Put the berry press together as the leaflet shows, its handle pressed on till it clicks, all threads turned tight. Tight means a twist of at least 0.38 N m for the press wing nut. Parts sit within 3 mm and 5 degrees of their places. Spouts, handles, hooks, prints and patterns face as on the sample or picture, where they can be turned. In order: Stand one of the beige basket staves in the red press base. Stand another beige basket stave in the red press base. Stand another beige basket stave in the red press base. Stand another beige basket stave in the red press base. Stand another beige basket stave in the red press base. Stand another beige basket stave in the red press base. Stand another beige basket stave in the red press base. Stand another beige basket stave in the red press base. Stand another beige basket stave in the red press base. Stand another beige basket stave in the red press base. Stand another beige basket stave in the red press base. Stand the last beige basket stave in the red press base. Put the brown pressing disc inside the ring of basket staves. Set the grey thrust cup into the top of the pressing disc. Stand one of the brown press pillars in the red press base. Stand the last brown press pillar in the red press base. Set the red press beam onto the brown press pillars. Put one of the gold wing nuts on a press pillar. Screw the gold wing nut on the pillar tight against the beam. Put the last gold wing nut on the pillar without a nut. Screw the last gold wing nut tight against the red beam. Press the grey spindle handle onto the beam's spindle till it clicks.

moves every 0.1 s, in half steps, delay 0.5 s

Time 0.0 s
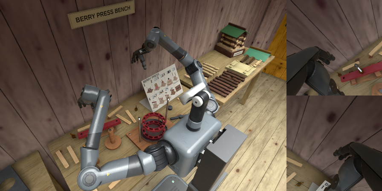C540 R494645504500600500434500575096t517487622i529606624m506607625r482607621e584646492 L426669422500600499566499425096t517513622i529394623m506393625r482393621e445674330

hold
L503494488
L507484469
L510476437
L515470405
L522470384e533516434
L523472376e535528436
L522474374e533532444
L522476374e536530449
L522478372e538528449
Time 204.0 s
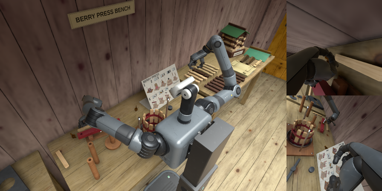C540 R592661514500600500400500495016t517524607i526569609m506544575r487541567e651681475 L394751452506592461600494500000t536423594i530390620m506459565r487463560e440659397

Li500501501
hold
L502506500
L505506505501500496500
L512504511499502494500
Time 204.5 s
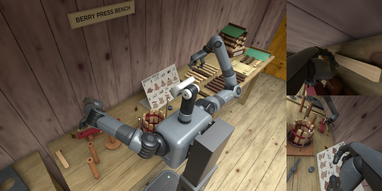C540 R593661513500600500400500495016t517524607i526569609m506544575r487541567e651681475 L394754452505592461600495501000t536423594i530390621m506459565r487463560e440661398

L522504521499502494500
L530504529
L534504532
L534504532i500504501
L532504532i500504501
L532502532i500504501
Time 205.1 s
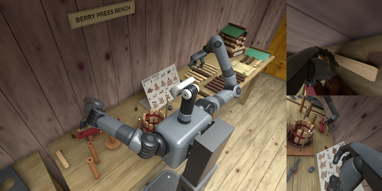C540 R592661513500600500400500495016t517524607i526569609m506544575r487541567e651681475 L396754454506592462600494500000t536423594i530387620m506459565r487463560e441661400

L532502530
L532502530
L530500531i500499500
L530500531i500498500
L530498529
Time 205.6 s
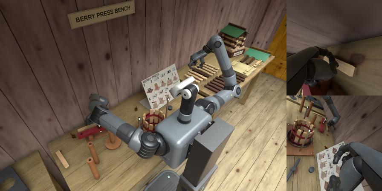C540 R592661513500600500400500495016t517524607i526569609m506544575r487541567e651681475 L405754463506592461600493500000t536423594i529391620m506459565r487463560e444663406

L530498529
L530500531
L530500531
L530500529
L530500529
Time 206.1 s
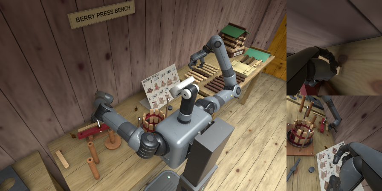C540 R592661514500600500400500495016t517524607i526569609m506544575r487541567e651681475 L413754471507592461600493500000t536423594i529390621m506459565r487463560e449665412

L533500528
L533500526
L534500522
L537500516
L540500513
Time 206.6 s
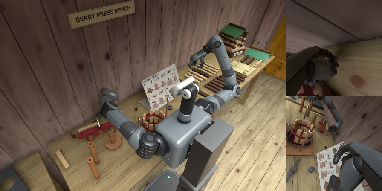C540 R592661514500600500400500495016t517524607i526569609m506544575r487541567e651681475 L422754480507592461600493500000t536423594i529390621m506459565r487463560e454668418

L541500509
L541500509
L541500509
R500500500 L541500509
L543500508
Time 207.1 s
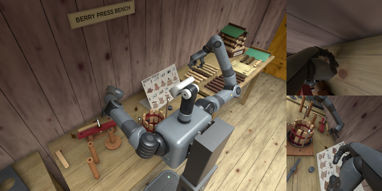C540 R592661514500600500400500495016t517524607i526569609m506544575r487541567e651681475 L432754485507592461600493500000t536423594i529390621m506459565r487463560e459669423

L543500508
L541500509
L541500509
L537498508
L523500505
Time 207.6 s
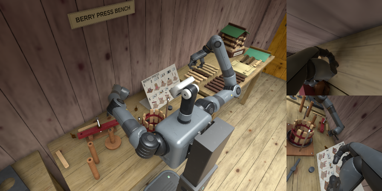C540 R592661514500600500400500495016t517524607i526569609m506544575r487541567e651681475 L443754488507592462600493500000t536423594i529390621m506459565r487463560e462669425

hold
hold
hold
hold
L500484500
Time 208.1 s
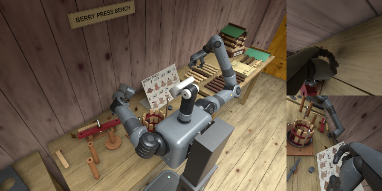C540 R592661514500600500400500495016t517524607i526569609m506544575r487541567e651681475 L453754490507592462600493500000t536423594i529390621m506459565r487463560e466669428

L500468500e502472498
L500460500e501468496
L500462498500498502500
L500462498
L500466500
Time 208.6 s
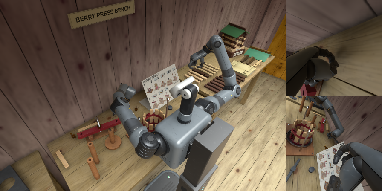C540 R592661514500600500400500495016t517524607i526569609m506544575r487541567e651681475 L453753490507592461600493500000t536423594i529390621m506459565r487463560e466668428

L498480500
L498492500
hold
hold
L484496490
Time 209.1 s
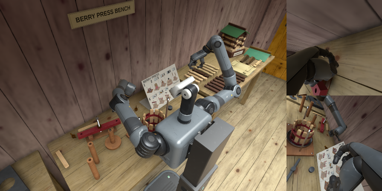C540 R592661514500600500400500495016t517524607i526569609m506544575r487541567e651681475 L453743490506592462600493501000t536423594i529390621m506459565r487463560e466661427

L464490478498500502500
L439488462496498501500
L419492447494498499500
L407496440494498499500
L399500437494498501500
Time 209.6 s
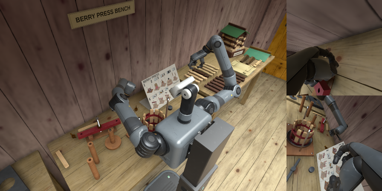C540 R592661514500600500400500495016t517524607i526569609m506544575r487541567e651681475 L451742489506592461600494501000t536423594i529390621m506459565r487463560e465660426

L397502436494498501500
L399502437494498501500
L399502437494498501500
L399506437494498501500
L399512437494498501500
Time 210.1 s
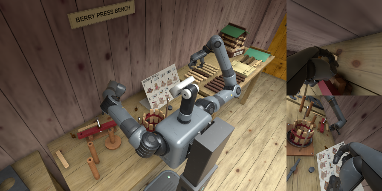C540 R592661514500600500400500495016t517524607i526569609m506544575r487541567e651681475 L430740475507590457600494503000t536423594i529390621m506459565r487463560e454656416

L407514440496498501500
L423516452496498501500
L444518465
L466522478
L480520487500500500500
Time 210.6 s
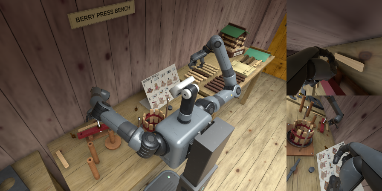C540 R592661514500600500400500495016t517524607i526569609m506544575r487541567e651681475 L402741458508587452600494505000t536423594i529390621m506459565r487463560e445658405

L491512494
hold
hold
hold
L500516500
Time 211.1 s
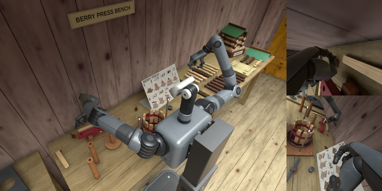C540 R592661514500600500400500495016t517524607i526569609m506544575r487541567e651681475 L388747449508586450600494506000t536423594i529390621m506459565r487463560e442663401

L500532500500498500500
L500538500
L502532502
L505522503
L509510506
L517504508
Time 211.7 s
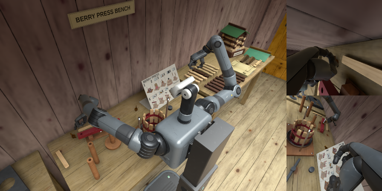C540 R592661514500600500400500495016t517524607i526569609m506544575r487541567e651681475 L388749449509586450600494507000t536423594i529390621m506459565r487463560e442665402

L524502511
L529500517
L533498520
L536500520
L536500520
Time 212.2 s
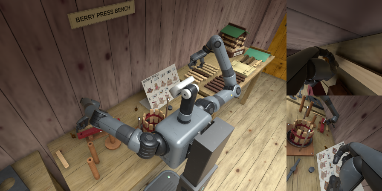C540 R592661514500600500400500495016t517524607i526569609m506544575r487541567e651681475 L389756450509586450600494507000t536423594i529390621m506459565r487463560e442669404

L535500520
L535500520
L536500520e516492520
L536500520e514496520
L536498520
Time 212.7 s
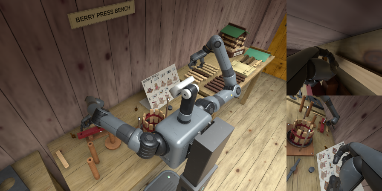C540 R592661514500600500400500495016t517524607i526569609m506544575r487541567e651681475 L398756454509586450600494507000t536423594i529390621m506459565r487463560e444668407

L535500518
L535500520
L533500518
L522500513
hold
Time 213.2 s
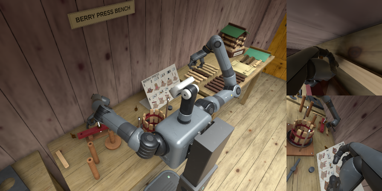C540 R592661514500600500400500495016t517524607i526569609m506544575r487541567e651681475 L408756460509586450600494507000t536423594i529390621m506459565r487463560e448667411

hold
hold
hold
hold
L498500500
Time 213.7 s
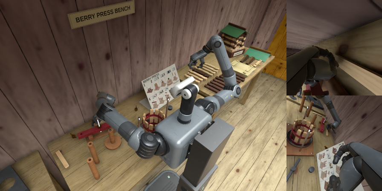C540 R592661514500600500400500495016t517524607i526569609m506544575r487541567e651681475 L415756464509586450600494507000t536423594i529390621m506459565r487463560e450667414

hold
hold
hold
L515498507
L531498515
L540500521
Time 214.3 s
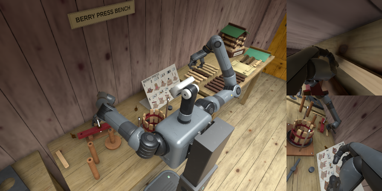C540 R592661514500600500400500495016t517524607i526569609m506544575r487541567e651681475 L415756464509586450600494507000t536423594i529390621m506459565r487463560e450667414

L540500521
L536500520
L537500518
L537500518
L538500521
L536498520
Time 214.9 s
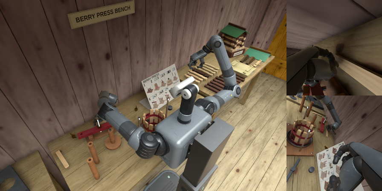C540 R592661514500600500400500495016t517524607i526569609m506544575r487541567e651681475 L421756468509586450600494507000t536423594i529390621m506459565r487463560e452667417

L537500518
L537500518
L537500518
L536500520
L536500520
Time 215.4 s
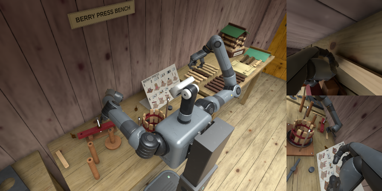C540 R592661514500600500400500495016t517524607i526569609m506544575r487541567e651681475 L431756473509586450600494507000t536423594i529390621m506459565r487463560e457668421

L539500519
L537500518
L533496518
L530492515
L517476508
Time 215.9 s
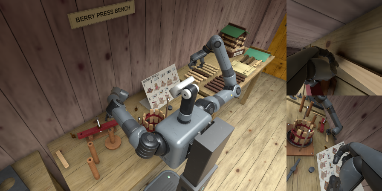C540 R592661514500600500400500495016t517524607i526569609m506544575r487541567e651681475 L441756478509586450600494507000t536423594i529390621m506459565r487463560e462670426

L502460500
L493452496
L493454496
L497472497
L500490500
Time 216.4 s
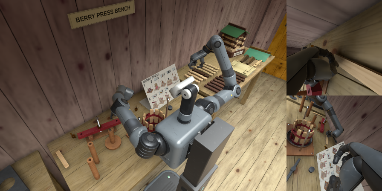C540 R592661514500600500400500495016t517524607i526569609m506544575r487541567e651681475 L451754483509586450600494507000t536423594i529390621m506459565r487463560e467670429

hold
hold
hold
Lt499506508
Lt497528524i500502502m500499503r500499501
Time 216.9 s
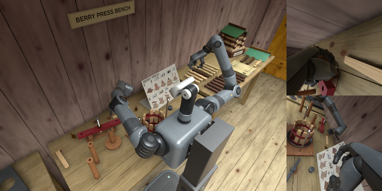C540 R592661513500600500400500495016t517524607i526569609m506544575r487541567e651681475 L450744483509586450600494507000t536423594i529390621m506459565r487463560e465664427

Lt491556530i499504502m500498507r500499504
Lt486577518i500505502m500499507r500498506
Lt485559505m500499506r500498506
Lt490536496m500498504
Lt495515496
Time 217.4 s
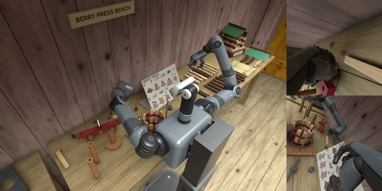C540 R592661514500600500400500495016t517524607i526569609m506544575r487541567e651681475 L450744483509586450600494507000t535432605i529390621m506459566r487462560e465665427

hold
hold
hold
L496500501508510502500t499490502i499509502
L491498502518520502500t500484502i499514502
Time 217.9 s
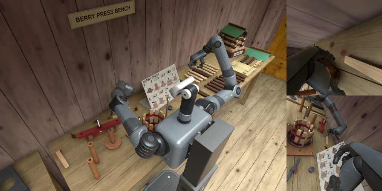C540 R592661514500600500400500495016t517524607i526569609m506544575r487541567e651681475 L450744483509586450600494507068t518510623i529395623m506457575r487460567e465665427

L487496501527526500500t500483496i499515497
L486500499530530496500t500487491i499512493
L485502501532534495500t500488485i499511487e459454446
L483502502534536493500t500489489i499511488
L481502502537538490500t500493495i499508494
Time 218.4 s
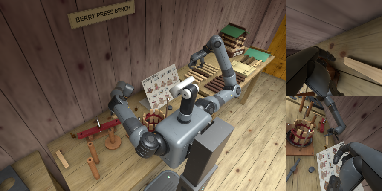C540 R592661514500600500400500495016t517524607i526569609m506544575r487541567e651681475 L448744483504589455600495499058t517504623i528403625m506456575r487460567e462661424

L479504502536542485500t500495499m500500499r500500499
L479504502534540483500t500497499i500499499m500500499r500499500
L481506502533536483500i500500498m500500501
L481506502528532484500i500501498m500500501
L483506502522530484500t500499499i500504499
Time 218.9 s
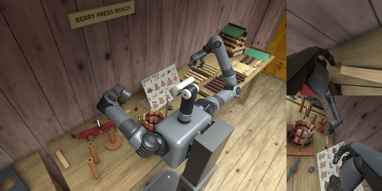C540 R592661514500600500400500495016t517524607i526569609m506544575r487541567e651681475 L444745485500599484594494466027t517483609i527424610m506456575r487460567e450650409

L485508503518524485500t500492498i499510497m500500497r500500497
L487510501513518487500t500499500i500502500m500500499r500501500
L491506502508510493500t500502500i500498501
Lt500504501m500500501
Lm500500501
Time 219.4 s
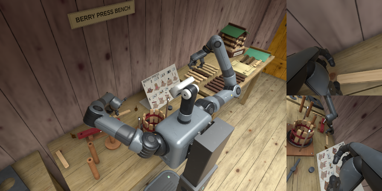C540 R592661514500600500400500495016t517524607i526569609m506544575r487541567e651681475 L440747486515599509576495435022t517480608i526426609m506456575r487459567e439652390

hold
hold
hold
L498524498500500498500
L500548498
